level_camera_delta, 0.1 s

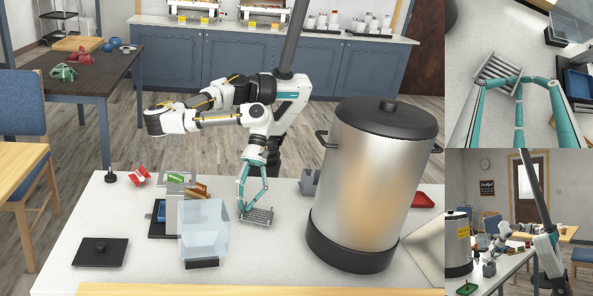R 120 670 935, -16 79 -60, -97 0 26, 7, tips 0 -11 200, 8 5 200, -8 5 200. Base. Camera 700, 3 45 89, 100 -8 0

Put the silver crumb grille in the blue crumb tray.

R500500500500500500498t500499500i501499500m504496500 B500500500
